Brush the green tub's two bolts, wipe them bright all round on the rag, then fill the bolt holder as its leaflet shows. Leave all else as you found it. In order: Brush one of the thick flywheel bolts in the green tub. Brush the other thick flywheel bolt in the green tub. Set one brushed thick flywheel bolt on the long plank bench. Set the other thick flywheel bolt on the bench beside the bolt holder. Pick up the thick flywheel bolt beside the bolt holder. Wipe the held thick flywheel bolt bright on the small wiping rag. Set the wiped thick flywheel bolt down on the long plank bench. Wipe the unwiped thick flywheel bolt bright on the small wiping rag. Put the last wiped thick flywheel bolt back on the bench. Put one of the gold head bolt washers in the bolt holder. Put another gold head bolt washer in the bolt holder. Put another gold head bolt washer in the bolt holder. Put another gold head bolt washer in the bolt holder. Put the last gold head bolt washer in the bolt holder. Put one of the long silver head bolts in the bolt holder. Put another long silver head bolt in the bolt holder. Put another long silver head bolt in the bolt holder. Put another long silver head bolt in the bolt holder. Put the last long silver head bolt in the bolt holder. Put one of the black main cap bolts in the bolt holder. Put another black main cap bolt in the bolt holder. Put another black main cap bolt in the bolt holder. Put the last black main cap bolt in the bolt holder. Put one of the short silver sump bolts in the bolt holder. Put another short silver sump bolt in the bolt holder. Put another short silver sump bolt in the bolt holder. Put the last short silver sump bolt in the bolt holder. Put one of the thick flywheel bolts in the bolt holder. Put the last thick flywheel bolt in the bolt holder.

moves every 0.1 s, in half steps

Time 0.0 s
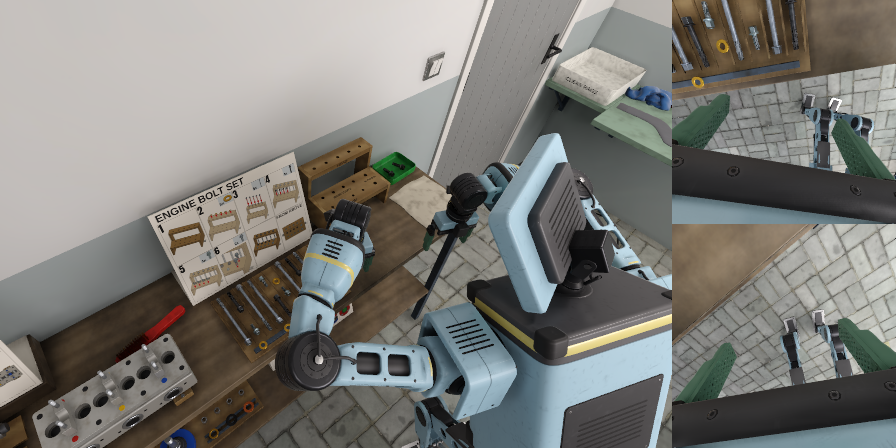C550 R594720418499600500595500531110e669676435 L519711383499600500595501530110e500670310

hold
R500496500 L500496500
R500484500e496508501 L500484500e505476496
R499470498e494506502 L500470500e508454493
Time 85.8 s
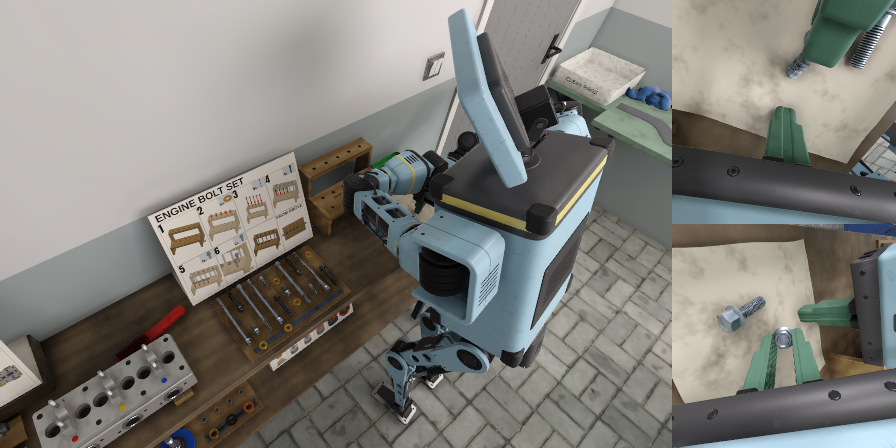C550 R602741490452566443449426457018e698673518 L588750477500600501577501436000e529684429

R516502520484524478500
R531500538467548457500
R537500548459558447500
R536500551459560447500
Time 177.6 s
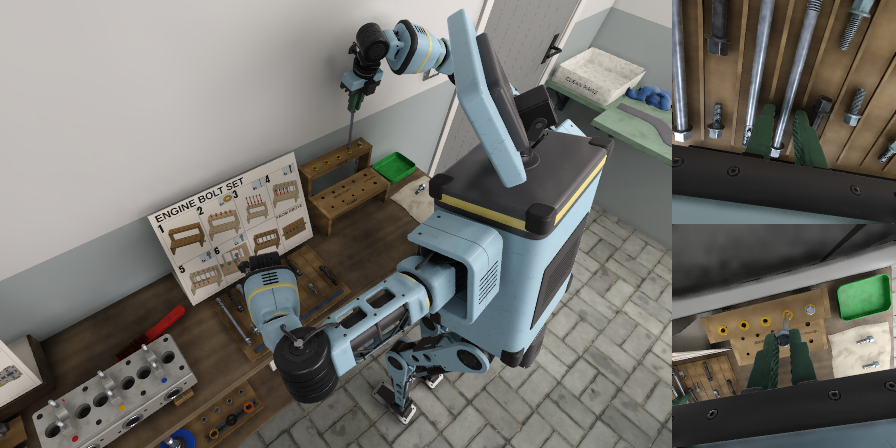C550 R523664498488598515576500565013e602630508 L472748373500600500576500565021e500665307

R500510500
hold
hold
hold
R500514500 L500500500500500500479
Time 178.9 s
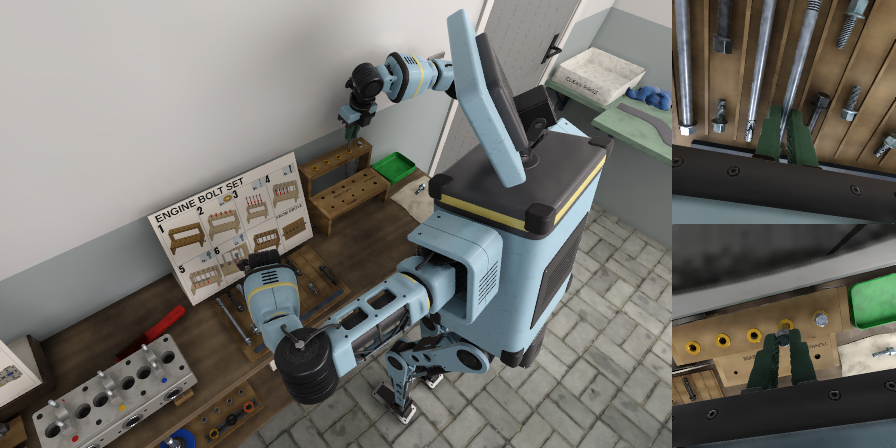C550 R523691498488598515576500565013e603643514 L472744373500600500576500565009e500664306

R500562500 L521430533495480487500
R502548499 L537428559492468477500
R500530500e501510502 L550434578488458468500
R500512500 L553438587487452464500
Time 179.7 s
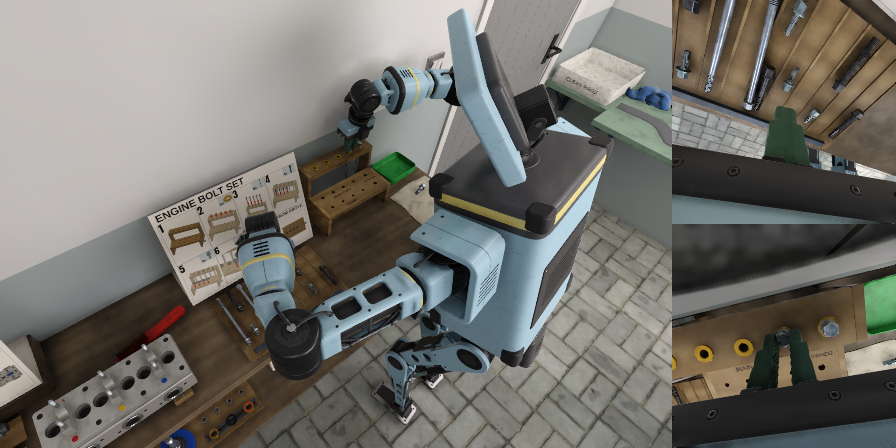C550 R523701498488598515576500565013e603648515 L480729385518598496556493582000e495665315

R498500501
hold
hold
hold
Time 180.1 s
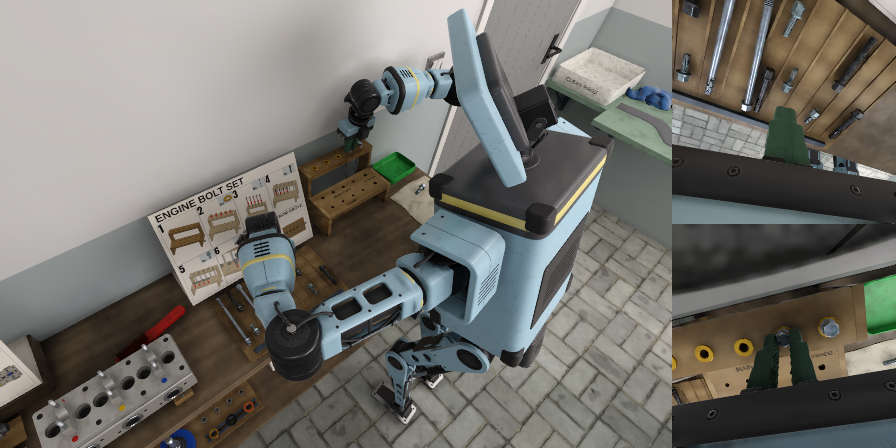C550 R523701498488598515576500565013e603648515 L480729386518598497557493582000e494665315

R498504501 L490510497501502504520
R498506501 L482522496502504510500
R498508501 L468540493504508518500
R498508501500500500512 L456550491506512521500
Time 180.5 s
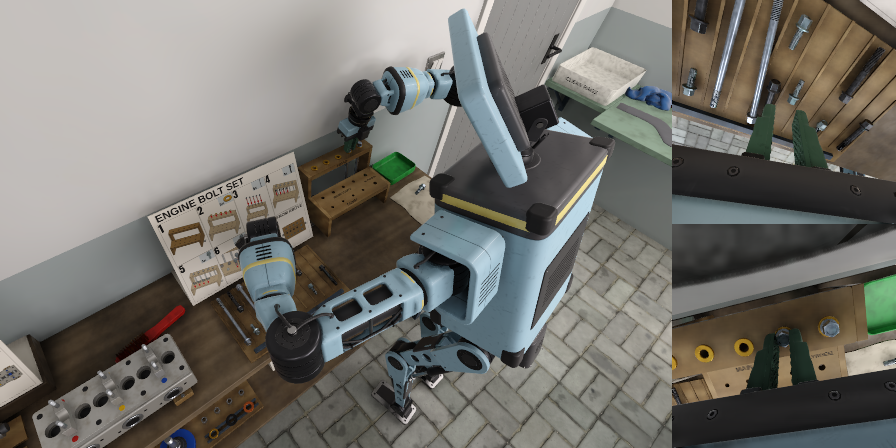C550 R523701498487598515576500565013e603648514 L476734385510599498560496580020e495665314

L461542491505510519500
R498502501 L475528494503506514500
R500484500 L488512496
R500470494499500503505
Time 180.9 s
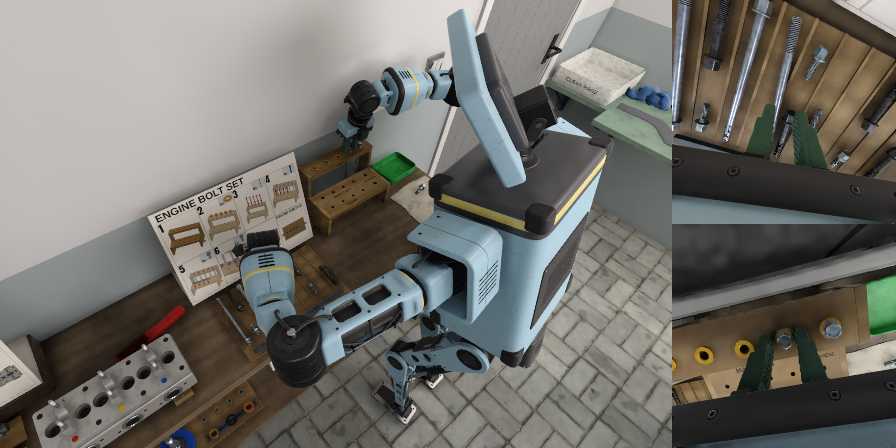C550 R523701498488598515576500565025e603648514 L470740383500600500565500576020e496666313

R498452471493504511500
R497440446488506519500
R497434422484508525500
R497436410481510530500
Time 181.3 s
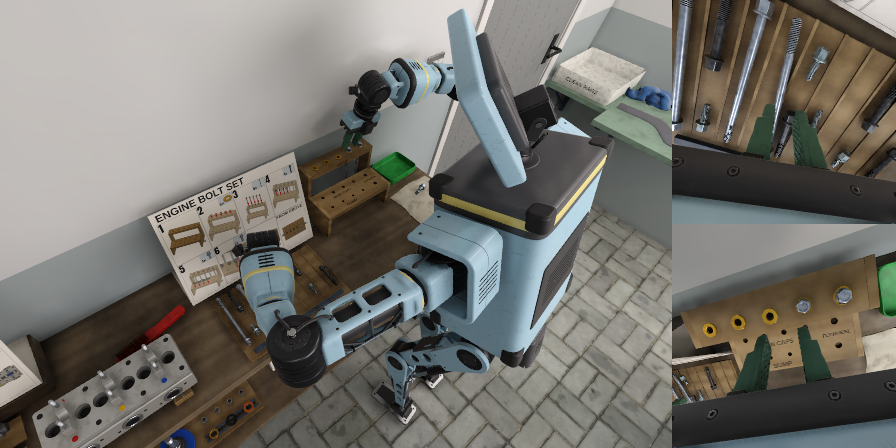C550 R522689487475597508578515561030e606644515 L470740383500600500565500576020e496666313

R495436406480510533500e511478502
R495436406479510531500
R495434406479510531500
R496436408479510531500
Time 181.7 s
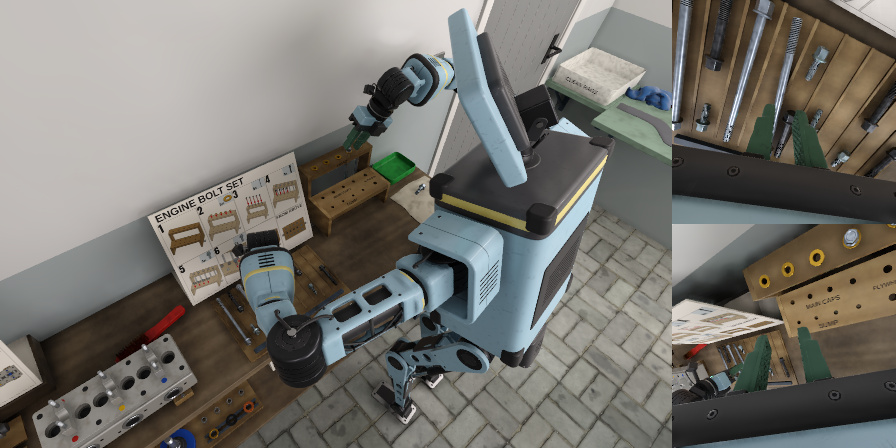C550 R522674466453588497576542550030e607640515 L470740383500600500565500576020e496666313

R496438412481510530500
R496444420482510528500 L500500500
R496460442487506522500
R498474465492504514500
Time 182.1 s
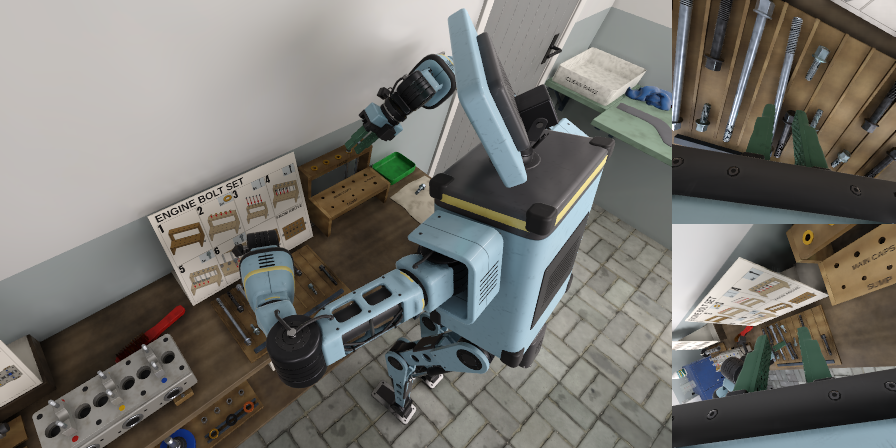C550 R521662449436576490568562539030e605637513 L470740383500600500565500576020e496666313

R499488485
R501496496
hold
hold
L496508499
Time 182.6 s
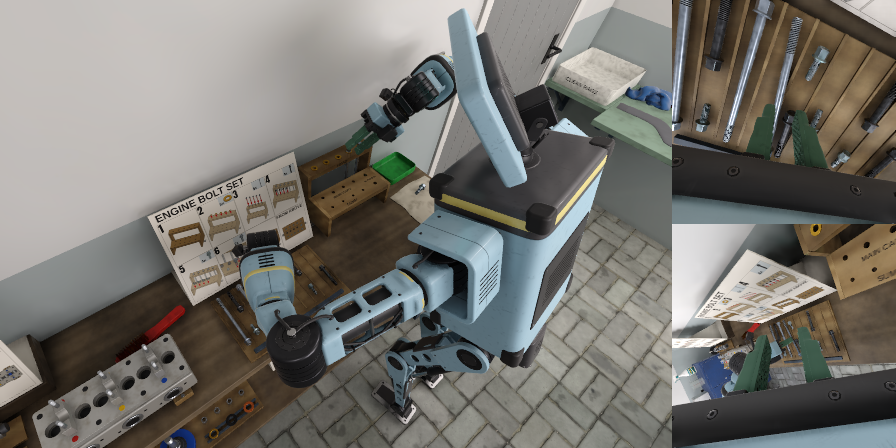C550 R521661447434574490567564537030e605636512 L470740383500600500565500576020e496666313

L489518500
L487526500503500501500
L487530500
L492528501
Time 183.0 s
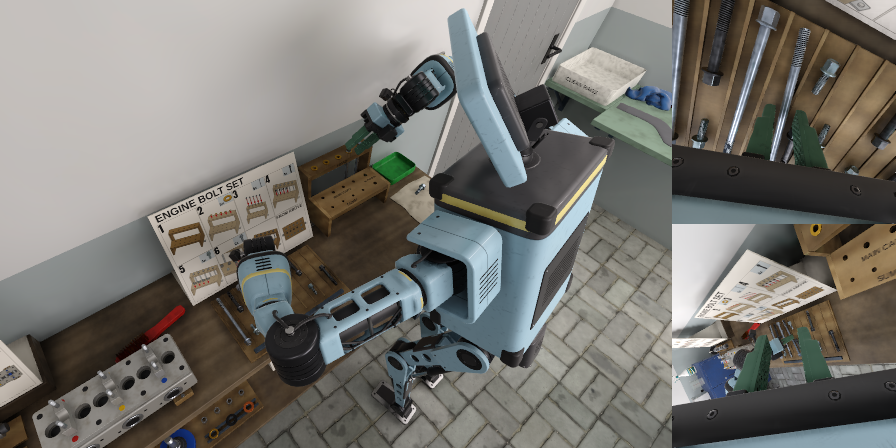C550 R521661447434574490567564537030e605636512 L467746383500600501565500576020e495668314

L498520501
L500510500
hold
hold
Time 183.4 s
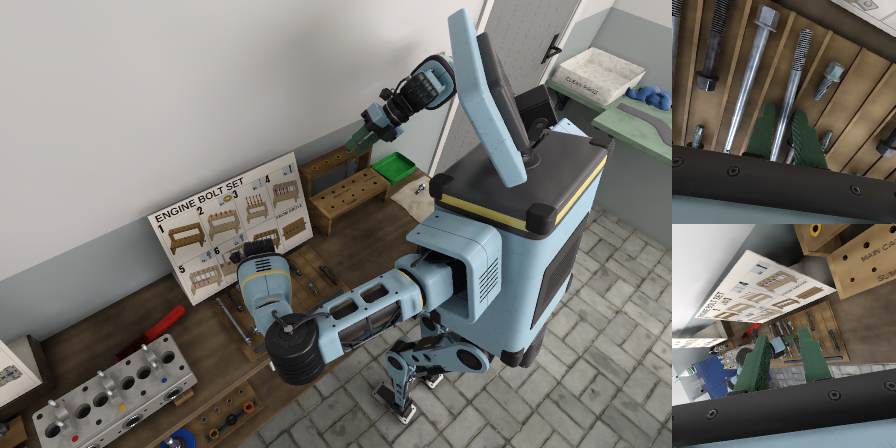C550 R521661447434574490567564537030e605636512 L467748383499600501565500576020e495668315

R493506492 L500500500500500500480
R486514486e488498490
R479524484
R478528487
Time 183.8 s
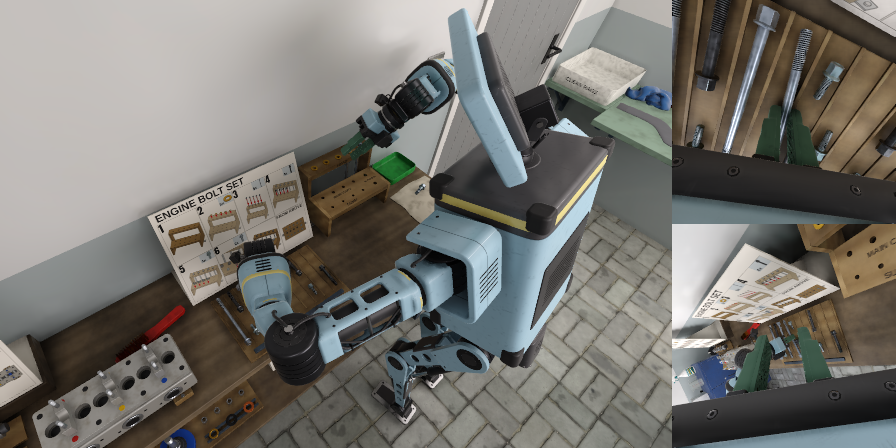C550 R518665444434574490567564537030e602636510 L467748383499600501565500576009e495668315

R486520492
R495506498 L500498500
L500484500
L501464502499498498500
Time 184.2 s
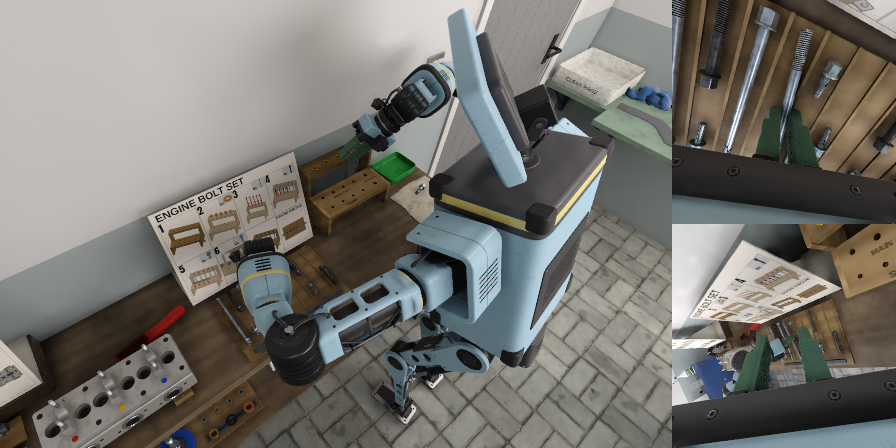C550 R516666444434574490567564537030e600638509 L467746383500600501564500576009e495668315

L511440517499490492500
L526422535498480482500
L541416560498468471500e476490541
L551420575497456463500e470494558
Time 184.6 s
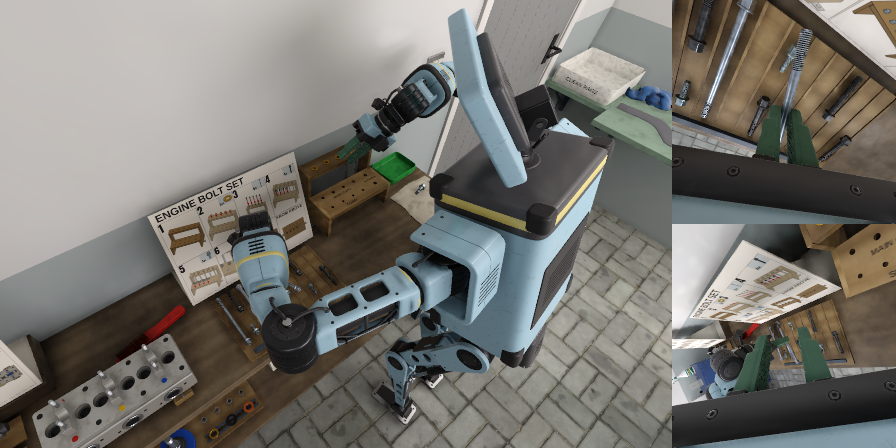C550 R517666444434574490567564537030e600638509 L473729393515599501548491588009e493666319

L556424584495452457500e470496562
L557424586495450457500
L555422586498450458500
L555418586498452458500
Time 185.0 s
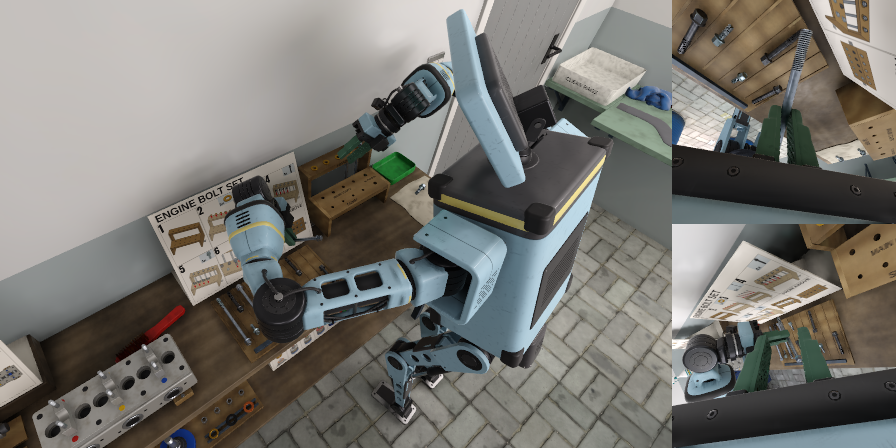C550 R517666444434574490567564537030e600638509 L486712412544589510507485599009e487665332

L555420586498452458500
L553420587498450458500
L550424584496452459500e493490532
L544430580497456463500
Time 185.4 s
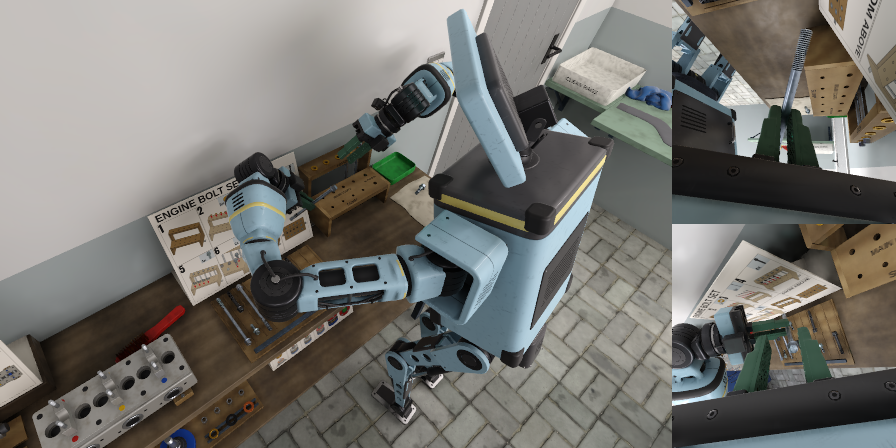C550 R517666444434574490567564537030e600638509 L497695431562574527468492594009e484664341

L533446560499466473500
L520468537499478481500
L508484516
L501496504
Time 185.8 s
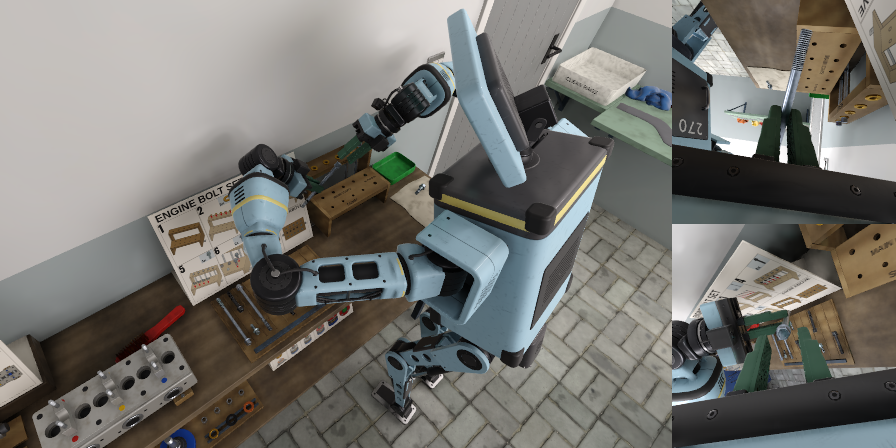C550 R517666444434574490567564537030e600638509 L501689438566566536455497589009e484663344

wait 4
L500502500
hold
hold
hold
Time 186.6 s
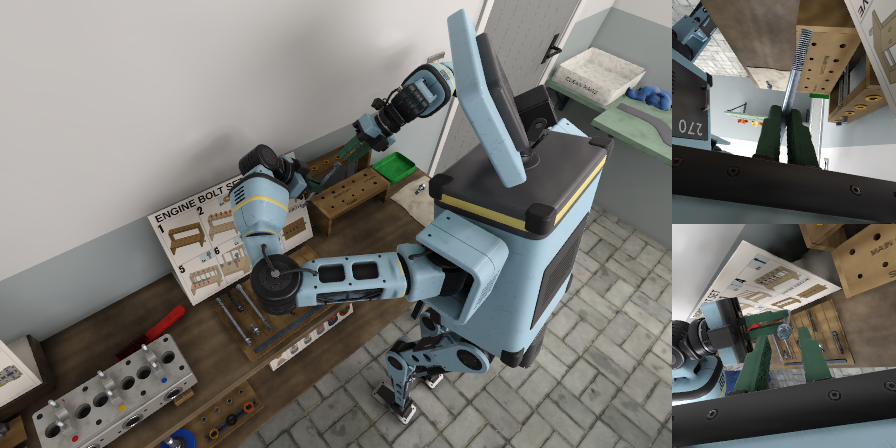C550 R517666444434574490567564537030e600638509 L501689438566566536455497589009e484663344

R492510496
R485522495
R483524494
R485518493
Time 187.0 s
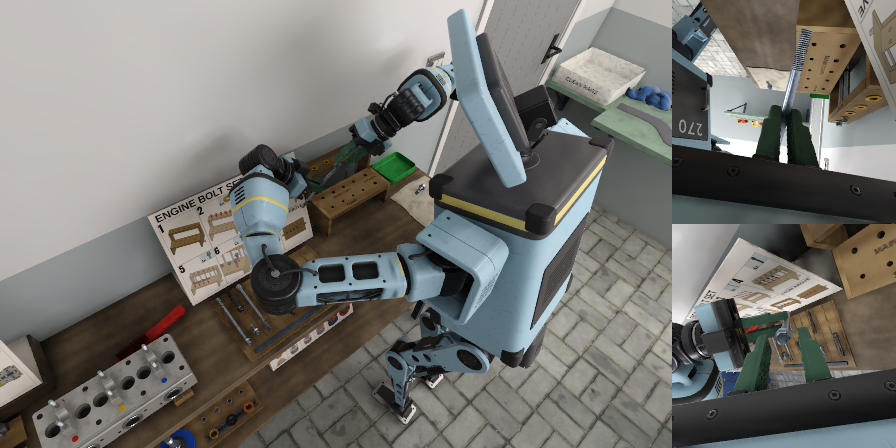C550 R514670443434574490567564537030e598640508 L501689438566567536455497589009e484663344

R492512495
R497504499
hold
R501500502500500500470
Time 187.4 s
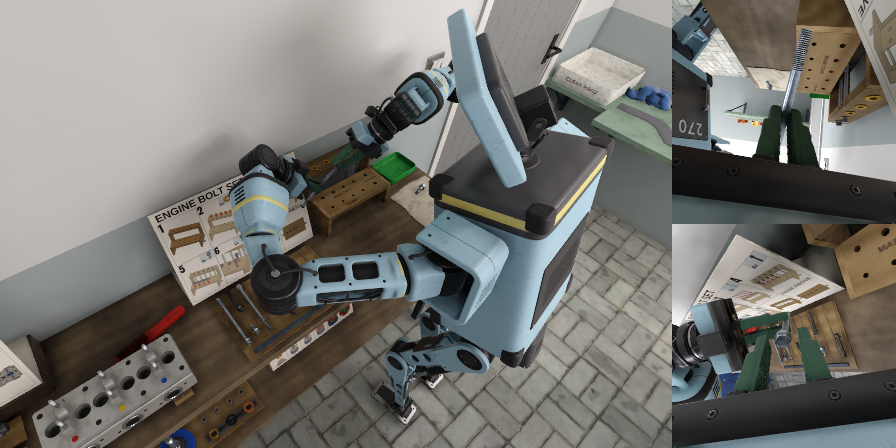C550 R513671442434574490567564537030e597641508 L501689438565567536455497589009e484663344

R500500500
hold
hold
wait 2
L500500500500498500517
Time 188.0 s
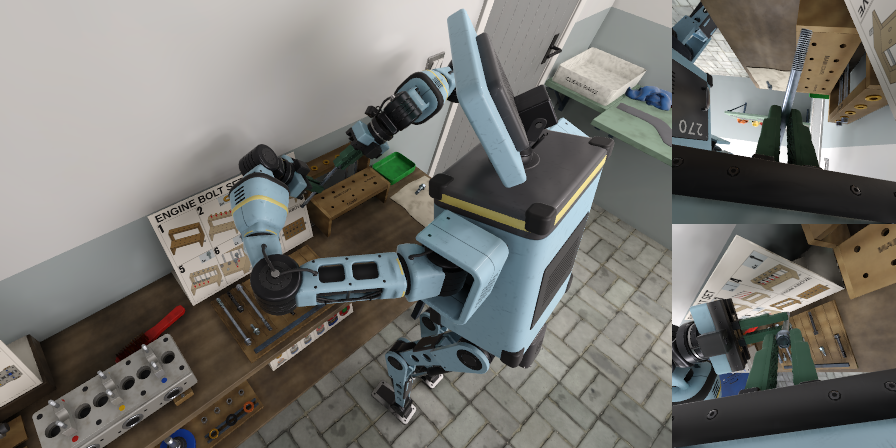C550 R513671442434574490567564537015e597641508 L501689438566567536455497589009e484663344

hold
hold
hold
L494494496
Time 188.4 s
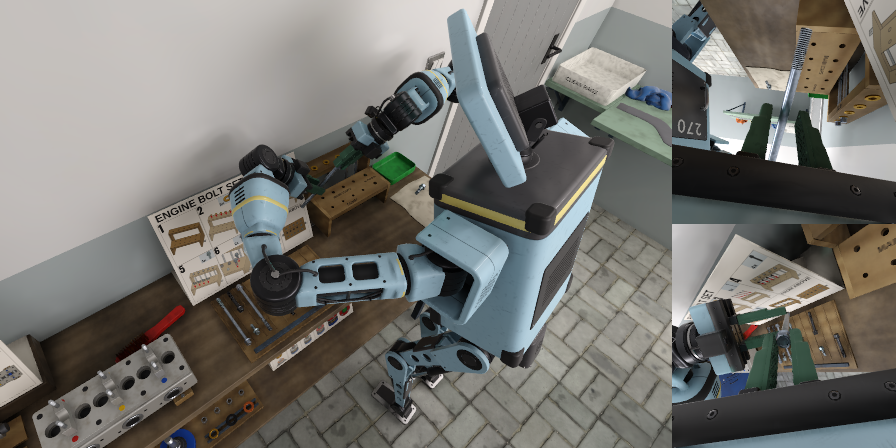C550 R513671442434575490567564537015e597641508 L501689438565566536454497589026e484663344

L483484489500502500500
R501494508502498499500 L466494470501512508495
R499490522504498494500 L448524445503528520500
R498480546507496485500 L440554428505542530500
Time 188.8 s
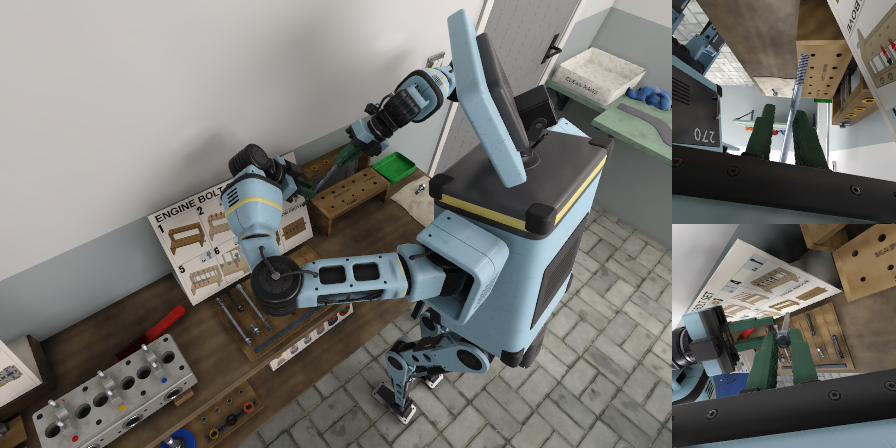C550 R513670444436576491568562539015e598640508 L494690431564571530464493593021e484663343

R498468571514492476500 L440576422507550536500e504504482
R499458590519490470500 L439586420506552538500e506504475
R500452600520488467500 L438586418506552540500
R502452604521488465500 L439586420506554540500
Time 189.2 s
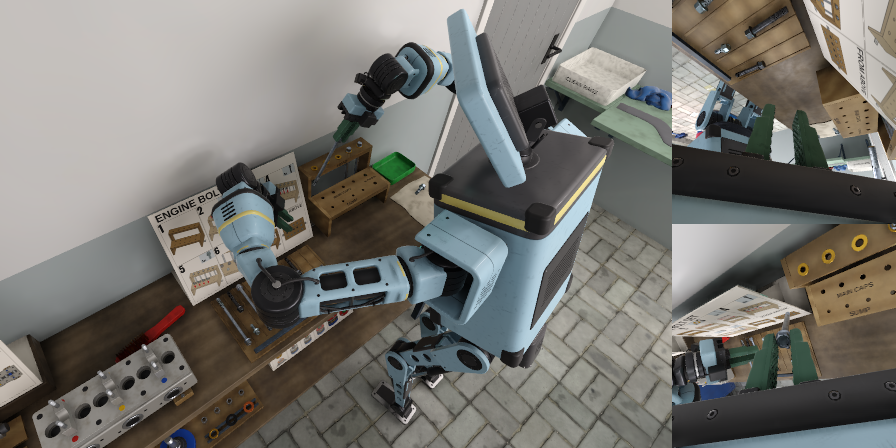C550 R513662463455589497576540551015e599634507 L480707413550586512505484599021e485665337

R500450604523488464500 L437584421506554540500
R498452601522488466500 L438582423506552538500
R498456592521490469500 L440580428506550538500
R500466577518492474500 L441576432506548538500
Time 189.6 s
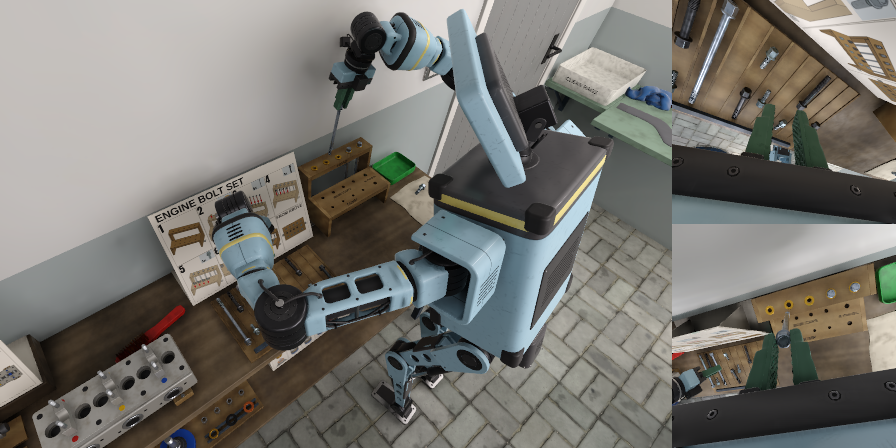C550 R512652485479597508578511562015e594626497 L467725396526597501547487587021e488667328

R501490549513494483500 L441574432505548537500
R501508525507498491500 L448566438505544532500
R500508511 L463548456504532524500
R499502504502500499500 L478526474504520516500
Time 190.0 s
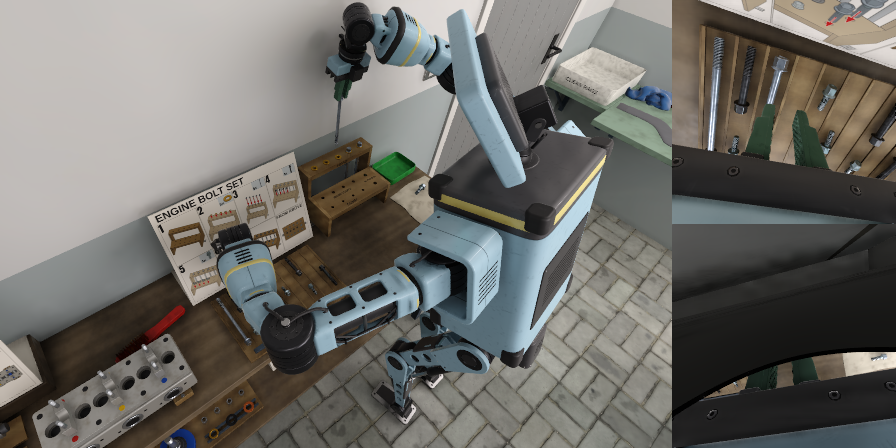C550 R513651492487598513577501564015e591625493 L456739383503600500574498568021e493668319

L490512491
hold
R500500500 L500500500
hold
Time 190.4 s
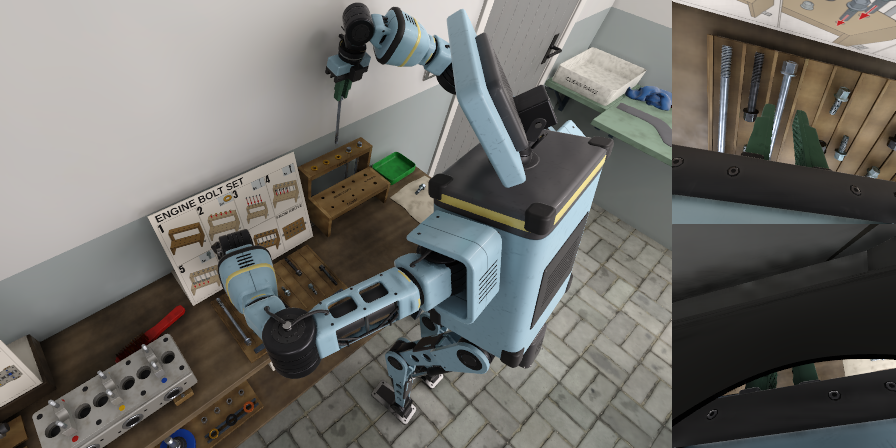C550 R513651492488598514577501564015e591625492 L454741382500600500576500565021e493668318

R502504499 L500502500
R502514495e508500510 L496510501e496496508
R505526492 L492520503498500501500
R509534490 L492526503
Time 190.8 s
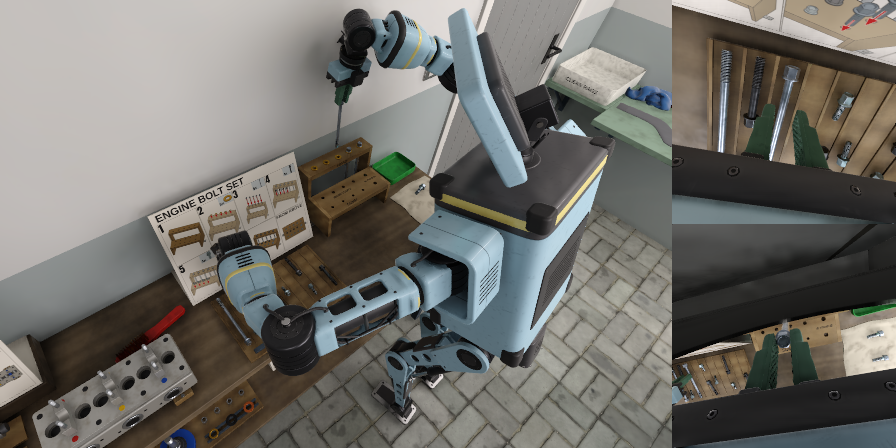C550 R514655491487598514577501564015e592626495 L453744382500600500576501565021e493668319

R509540490497500499500 L496530499
R506530493 L496522499
R503520497 L498514501
L500508500
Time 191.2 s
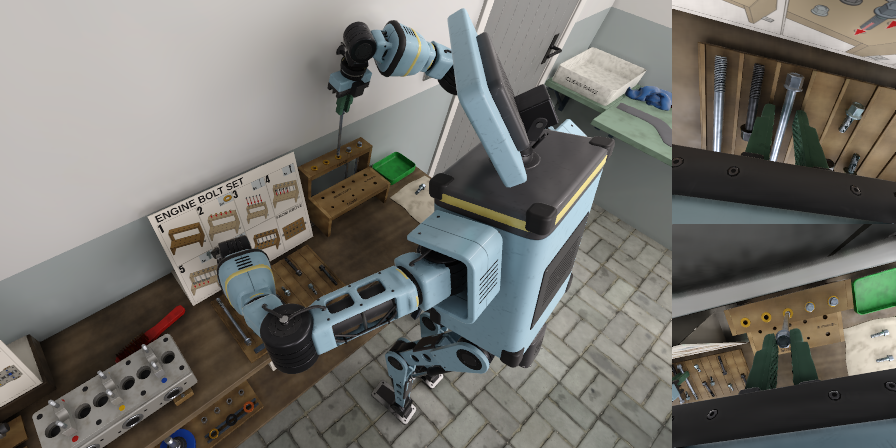C550 R515661490488598513577501564015e594629499 L453748382500600499576501565021e492670320

L502502499
hold
hold
R500506500
R500514500
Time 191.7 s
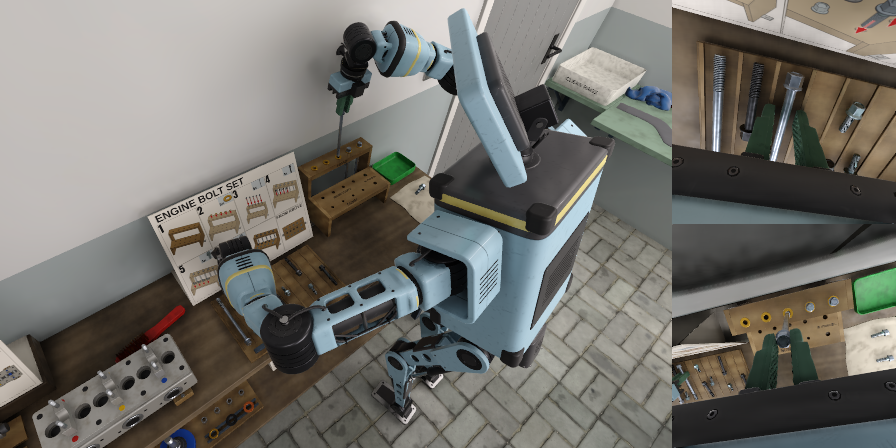C550 R515662490488598513577501564015e594630499 L453748382500600499576501565021e492670320

R500518500
R500514500
R500508500
hold
